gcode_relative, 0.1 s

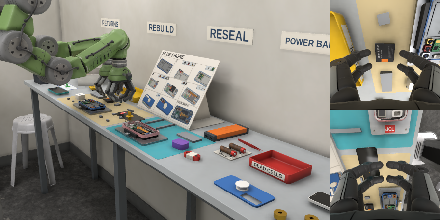R 442 -120 88, 0 0 -100, -100 1 0, 5, tips 18 -11 131, 18 11 131, -18 11 130, -18 -11 131. L 553 199 45, 0 0 -100, -100 8 0, 61, tips 18 39 140, 18 -39 140, -18 -39 139, -18 39 140. Base. Camera -260 -1421 485, 56 78 -28, 81 -58 0

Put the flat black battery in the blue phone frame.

T2 G91 G1 X0.3 Y-0.4 Z-4.2 A-0.2 B-0.2 C0.3 S61.1
